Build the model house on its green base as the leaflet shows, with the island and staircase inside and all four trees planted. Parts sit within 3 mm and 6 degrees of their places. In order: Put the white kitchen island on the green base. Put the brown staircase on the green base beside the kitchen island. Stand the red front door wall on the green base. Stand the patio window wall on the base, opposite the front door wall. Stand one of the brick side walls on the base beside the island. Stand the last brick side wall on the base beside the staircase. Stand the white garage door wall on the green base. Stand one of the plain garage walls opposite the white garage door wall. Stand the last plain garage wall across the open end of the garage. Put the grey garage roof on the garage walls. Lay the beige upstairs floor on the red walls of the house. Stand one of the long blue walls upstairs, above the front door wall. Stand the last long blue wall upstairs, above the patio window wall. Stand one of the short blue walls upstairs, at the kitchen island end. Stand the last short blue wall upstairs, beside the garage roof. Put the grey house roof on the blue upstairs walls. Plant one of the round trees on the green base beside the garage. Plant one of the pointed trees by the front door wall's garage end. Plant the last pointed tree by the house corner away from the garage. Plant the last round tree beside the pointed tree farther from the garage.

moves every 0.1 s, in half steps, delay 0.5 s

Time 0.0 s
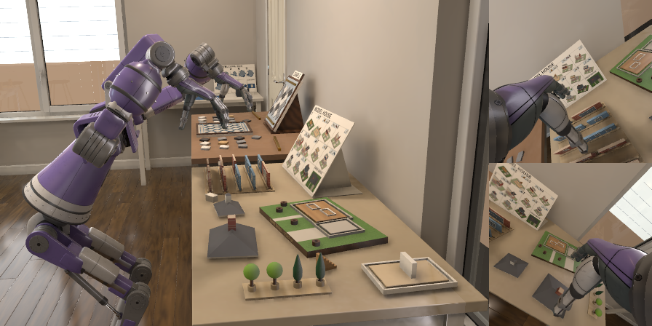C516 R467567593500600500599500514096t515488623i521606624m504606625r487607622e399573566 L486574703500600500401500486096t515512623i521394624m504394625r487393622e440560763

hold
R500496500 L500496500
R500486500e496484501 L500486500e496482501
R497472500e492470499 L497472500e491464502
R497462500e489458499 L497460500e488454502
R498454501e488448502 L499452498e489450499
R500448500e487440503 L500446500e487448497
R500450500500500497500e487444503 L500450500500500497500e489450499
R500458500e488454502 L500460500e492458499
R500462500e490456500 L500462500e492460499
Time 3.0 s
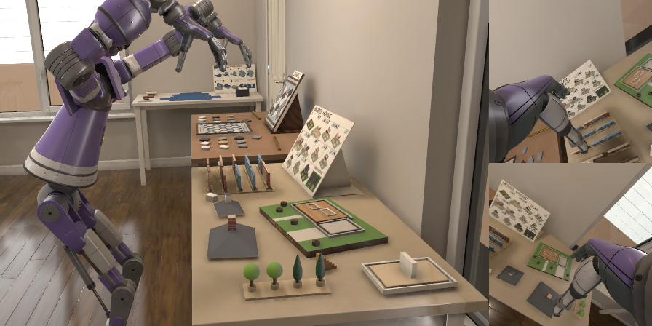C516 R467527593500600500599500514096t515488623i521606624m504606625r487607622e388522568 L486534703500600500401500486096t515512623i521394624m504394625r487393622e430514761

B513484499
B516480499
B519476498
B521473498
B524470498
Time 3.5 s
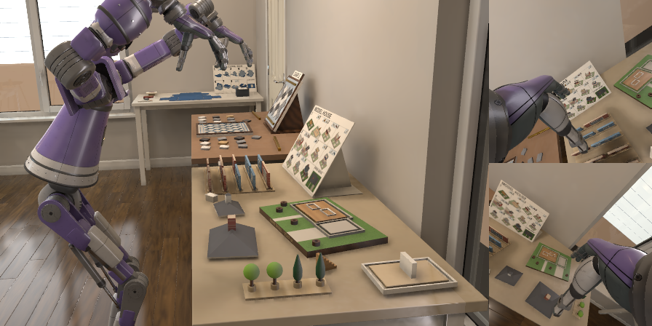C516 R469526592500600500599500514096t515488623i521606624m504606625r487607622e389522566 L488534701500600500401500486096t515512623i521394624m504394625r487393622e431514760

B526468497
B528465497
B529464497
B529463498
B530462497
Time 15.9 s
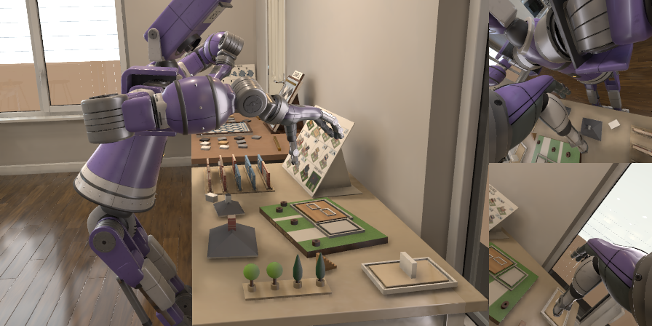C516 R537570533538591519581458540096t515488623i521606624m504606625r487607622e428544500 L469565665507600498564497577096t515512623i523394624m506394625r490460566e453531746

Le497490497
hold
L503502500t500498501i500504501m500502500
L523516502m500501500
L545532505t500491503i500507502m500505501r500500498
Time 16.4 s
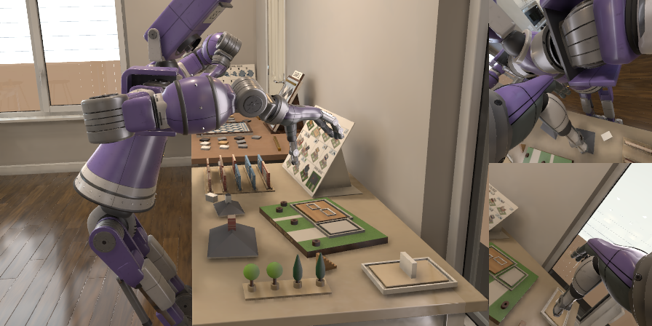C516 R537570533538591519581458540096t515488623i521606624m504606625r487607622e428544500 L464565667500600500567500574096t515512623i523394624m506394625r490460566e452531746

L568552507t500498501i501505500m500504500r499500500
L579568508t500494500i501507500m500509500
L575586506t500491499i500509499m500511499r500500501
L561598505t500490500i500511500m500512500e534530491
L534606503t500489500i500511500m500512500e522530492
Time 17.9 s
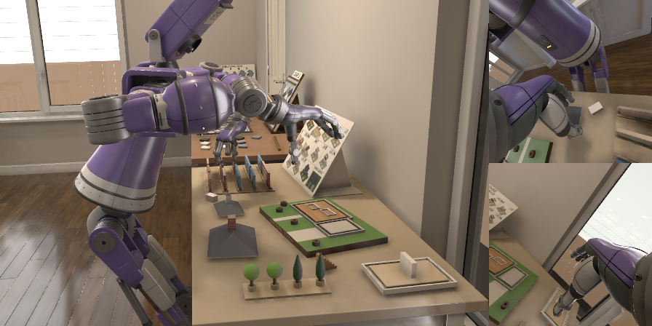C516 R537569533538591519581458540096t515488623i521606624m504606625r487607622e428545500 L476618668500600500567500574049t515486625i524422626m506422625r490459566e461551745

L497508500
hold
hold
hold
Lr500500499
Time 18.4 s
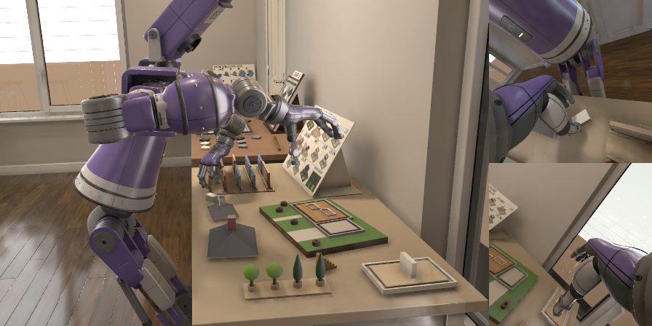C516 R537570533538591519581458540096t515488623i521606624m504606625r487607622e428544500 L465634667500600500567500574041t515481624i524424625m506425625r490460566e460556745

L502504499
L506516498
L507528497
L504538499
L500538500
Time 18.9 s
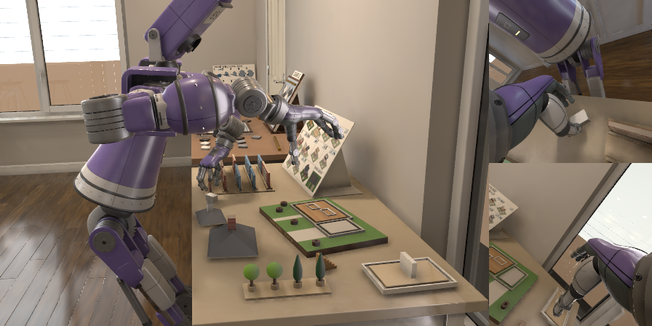C516 R537570533538591519581458540096t515488623i521606624m504606625r487607622e428544500 L465635667500600500567500574045t515483624i524423625m506423625r490460567e460557745

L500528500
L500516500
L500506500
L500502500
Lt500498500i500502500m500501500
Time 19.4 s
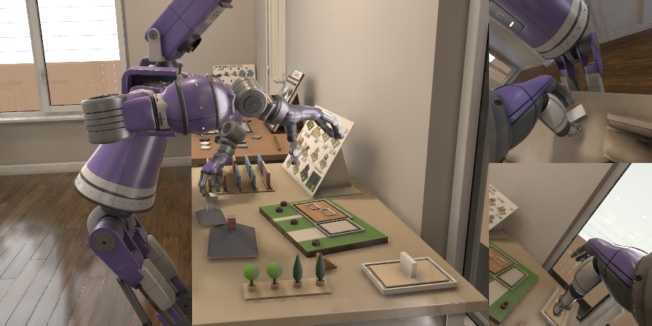C516 R537570533538591519581458540096t515488623i521606624m504606625r487607622e428544500 L466643666500600500567500574045t515483624i524423625m506423625r490460566e463560743

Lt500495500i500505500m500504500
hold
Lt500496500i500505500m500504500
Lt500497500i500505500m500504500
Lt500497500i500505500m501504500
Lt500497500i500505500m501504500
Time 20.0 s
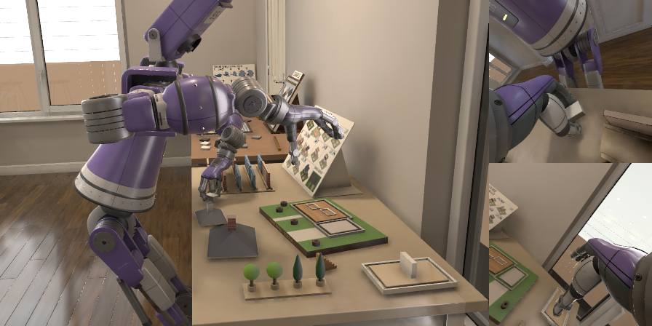C516 R537570533538591519581458540096t515488623i521606624m504606625r487607622e428544500 L466645666500600500567500574042t515481624i524425625m506424625r490460566e463561742

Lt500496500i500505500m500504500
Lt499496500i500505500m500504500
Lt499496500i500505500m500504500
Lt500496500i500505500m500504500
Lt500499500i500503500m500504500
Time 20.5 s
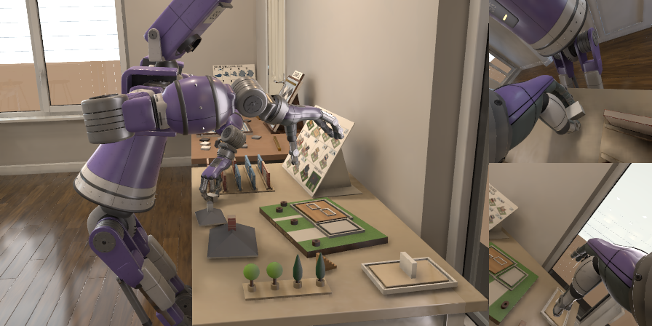C516 R537570533538591519581458540096t515488623i521606624m504606625r487607622e428544500 L466645666500600500567500574029t516476624i524433625m507431625r490460566e463561742

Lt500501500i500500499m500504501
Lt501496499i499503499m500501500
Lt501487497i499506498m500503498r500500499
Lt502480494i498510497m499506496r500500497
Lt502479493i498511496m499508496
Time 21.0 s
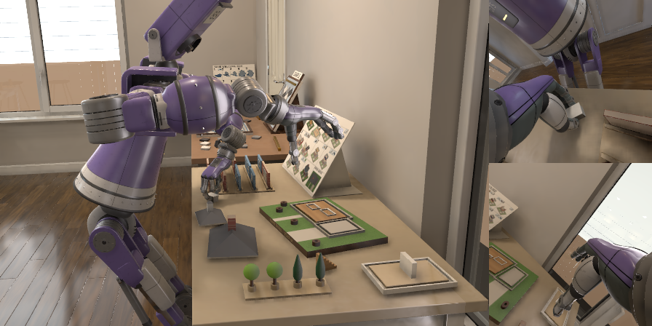C516 R537570533538591519581458540096t515488623i521606624m504606625r487607622e428544500 L466645666500600500567500574020t515473625i524438626m506436625r490460566e463561742

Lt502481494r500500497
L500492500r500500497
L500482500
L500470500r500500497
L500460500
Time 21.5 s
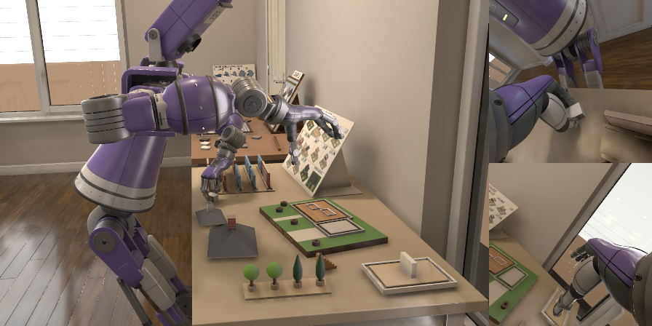C516 R537570533538591519581458540096t515488623i521606624m504606625r487607622e428544500 L466645666500600500567500574017t515470624i524439625m506437625r490460564e463561742

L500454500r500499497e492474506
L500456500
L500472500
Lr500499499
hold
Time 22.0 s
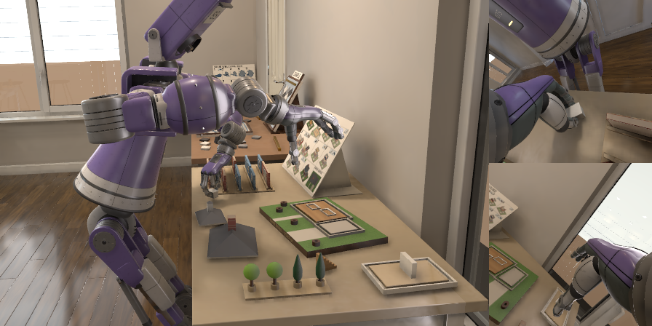C516 R537570533538591519581458540096t515488623i521606624m504606625r487607622e428544500 L466639666500600500567500574017t514470624i523439625m506437625r490460559e462559744

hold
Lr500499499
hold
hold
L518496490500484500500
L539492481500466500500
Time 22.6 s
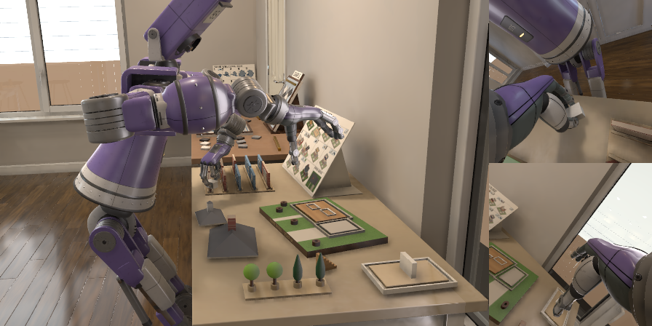C516 R537570533538591519581458540096t515488623i521606624m504606625r487607622e428544500 L466632666500600500567500574017t514470624i523439625m506437625r490457556e460555745

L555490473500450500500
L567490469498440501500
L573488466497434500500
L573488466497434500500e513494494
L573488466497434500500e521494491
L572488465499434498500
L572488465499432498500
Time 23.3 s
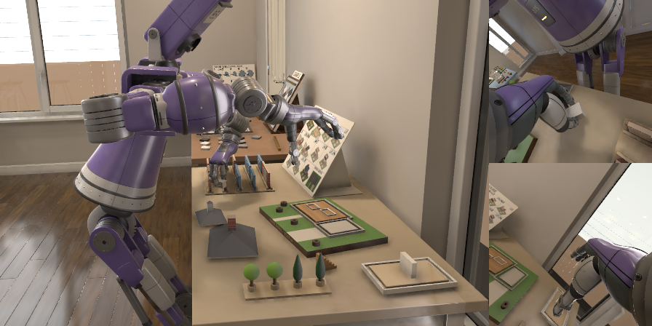C516 R537570533538591519581458540096t515488623i521606624m504606625r487607622e428544500 L475631662500600500543500590017t514470624i523439625m506437625r490457556e461555745

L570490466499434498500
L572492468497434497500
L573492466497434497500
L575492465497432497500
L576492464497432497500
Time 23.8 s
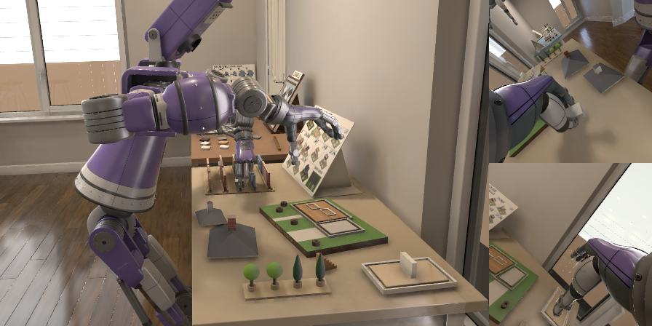C516 R537570533538591519581458540096t515488623i521606624m504606625r487607622e428544500 L497627652499600499476501597017t514470624i523439625m506437625r490457556e467556741

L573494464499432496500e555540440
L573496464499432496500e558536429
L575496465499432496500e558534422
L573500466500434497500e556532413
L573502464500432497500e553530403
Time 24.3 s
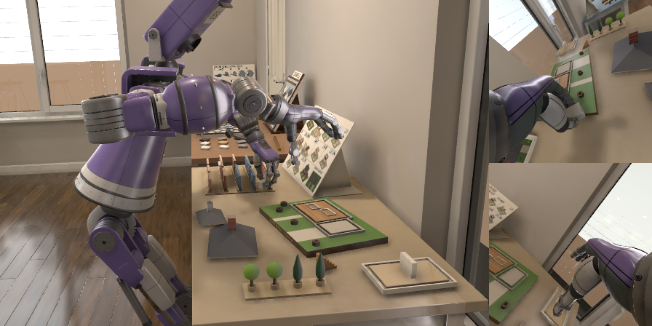C516 R537570533538591519581458540096t515488623i521606624m504606625r487607622e428544500 L516625643501600497424503565017t514470624i523439625m506437625r490457556e478566732

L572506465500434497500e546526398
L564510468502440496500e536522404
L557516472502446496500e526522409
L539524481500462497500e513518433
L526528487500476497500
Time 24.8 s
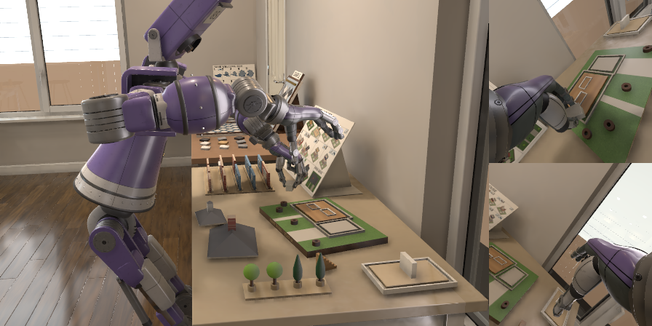C516 R537570533538591519581458540096t515488623i521606624m504606625r487607622e428544500 L537625633504600497400504507017t514470624i523439625m506438625r490457556e493575710

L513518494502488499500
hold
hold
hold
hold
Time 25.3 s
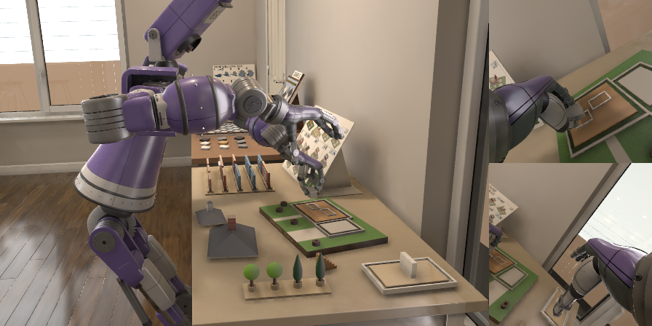C516 R537569533538591519581458540096t515488623i521606624m504606625r487607622e428544500 L550630627506600500406506466017t514470624i523439625m506438625r490457556e499580690

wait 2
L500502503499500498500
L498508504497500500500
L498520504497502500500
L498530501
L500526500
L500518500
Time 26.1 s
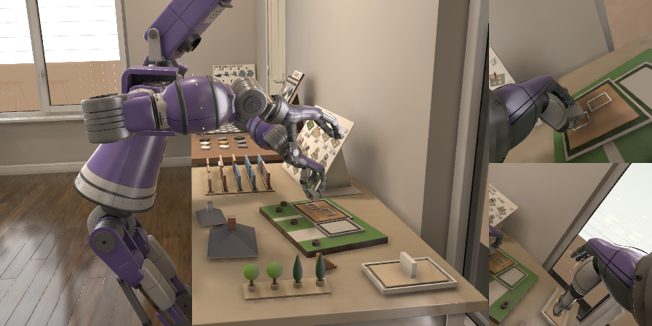C516 R537570533538591519581458540096t515488623i521606624m504606625r487607622e428544500 L550631626507600500407506465017t514470624i523439625m506438625r490457556e499580689

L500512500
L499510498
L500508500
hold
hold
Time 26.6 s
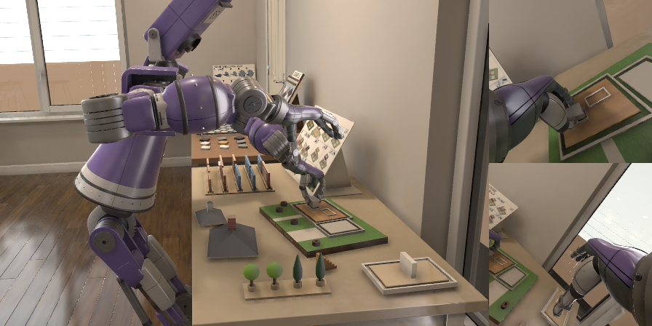C516 R537570533538591519581458540096t515488623i521606624m504606625r487607622e428544500 L550637627507600499406506465017t514470624i523439625m506438625r490457556e497583690

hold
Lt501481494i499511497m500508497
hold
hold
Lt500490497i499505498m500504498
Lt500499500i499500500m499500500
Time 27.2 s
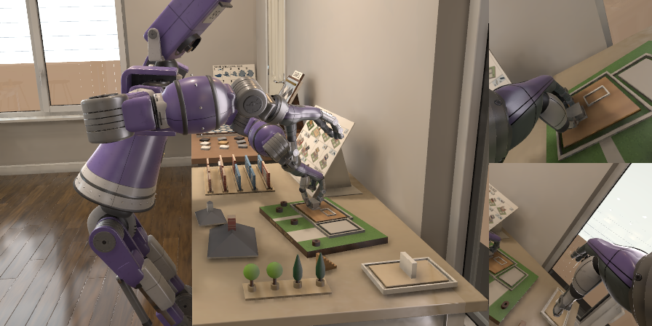C516 R537570533538591519581458540096t515488623i521606624m504606625r487607622e428544500 L550638627507600499406506465017t515470624i523439625m506438624r490457556e497584690

Lt500501500i499499500m500499500
Lt500501500i500498500m500498500
Lt500502500i500498500m500498500
Lt500502500i500497500m500497500
Lt500507500i500491500m500493500r500501504
Lt501505500r500501505
Lm500495501r500501505
Lr500501505
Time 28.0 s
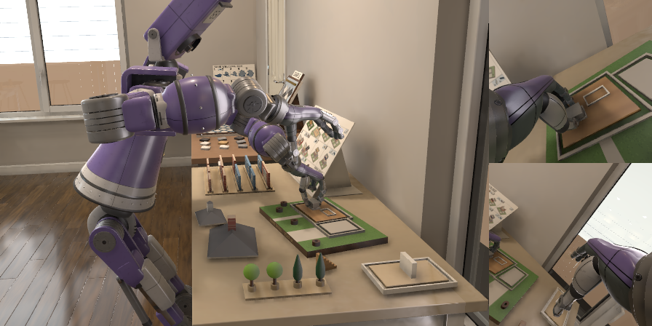C516 R537570533538591519581458540096t515488623i521606624m504606625r487607622e428544500 L550638627507600499406506465021t514473624i524437626m506436624r490457556e497584690

L500492500r500501505
L498480501r500501504
L497460500e511480507
L496440501e513470507
L496442501e512474506
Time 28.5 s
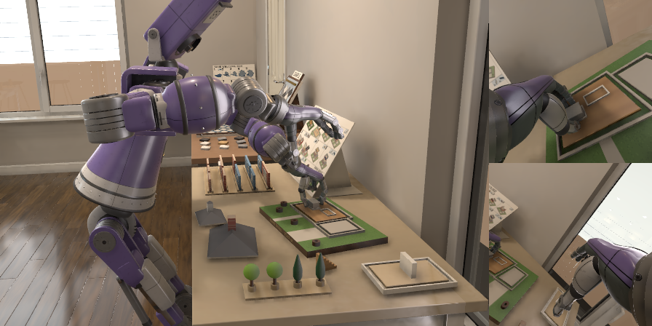C516 R537570533538591519581458540096t515488623i521606624m504606625r487607622e428544500 L550638627507600499406506465034t515478624i524428626m506429625r490458560e497584690

L498464501
L498490501
hold
hold
hold
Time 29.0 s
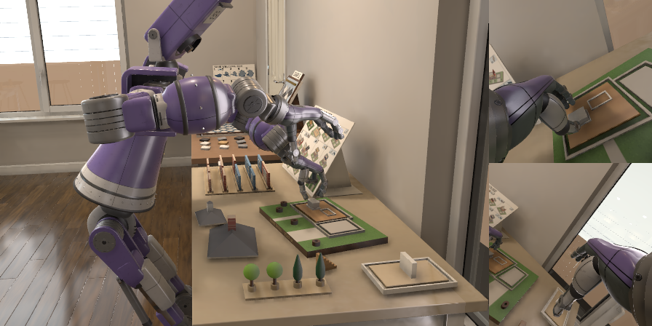C516 R537570533538591519581458540096t515488623i521606624m504606625r487607622e428544500 L550630627507600499406506465035t515479624i524428626m506428625r490460566e499580691

hold
Ri501500500r500492501
Ri502500500m501500500r500462496
Ri502500500m502500500r502437471
Rm502500500r502447450
Rr503473454
Rr501496473
hold
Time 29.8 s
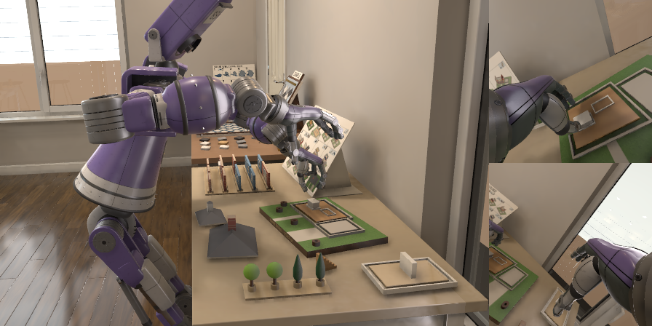C516 R537570533538591519581458540096t515488623i522606624m504606625r487601622e428544500 L549626627507600499406506465035t515479624i524428626m506428625r490460566e500578692

Rr500501496
R503510500498510501500t500505501i501495501m500495500 L499486508
R504528502497526505500 L493464523
R505540506496536511500t500509501i500491501m500490500 L490452544502502499500
R506546508497542513500m500489500 L485454561500506497500
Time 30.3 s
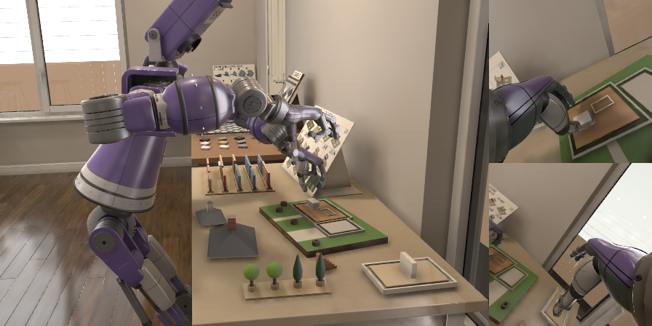C516 R537570533538591519581458540096t515488623i523606624m506606625r490539570e428544500 L549626627507600499406506465035t515479624i524428626m506428625r490460566e500578692

R508550506497546513500t500507500i500495500m500495500 L486458571502506496500e478472575
R509554505499552514500t500509500i500492500m500493500 L483460584503506497500e470468584
R512564506500560516500t500512500i500489500m500490500 L479458597503508497500e455468596
R514572504501566514500t500512500i500489500m500488500 L477458609502510496500e438468604
R514572504501568514500t500512500i500489500m500488500 L476460610502510496500e425464602
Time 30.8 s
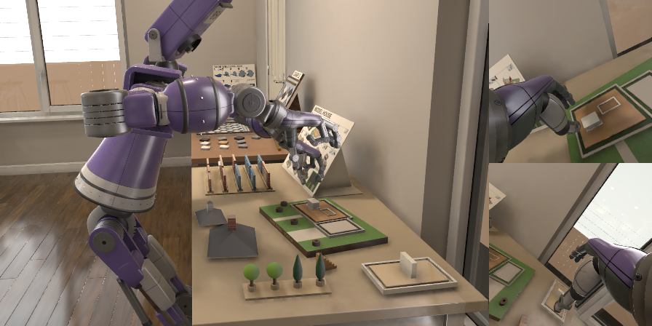C516 R538576533535593509590464523087t515495624i524597626m506598625r490540566e429540500 L547618634508600499406507467035t515479624i524428626m506428625r490460566e498575701

R513576503505568516500t500502500i500500499m500499500 L474462611503510495500e412464598
R513582503508568516500t500510499i500495499m500495499r500500498 L474460614502510493500e397460592
R513586503508566516500t500501500i500496500m500497500r500500499 L473464612501510494500e386460582
R511590501510564515500t500503500 L473464610502512493500e381458566
R508592501510560512500t501509499i500495500m500495499 L472464608502512493500
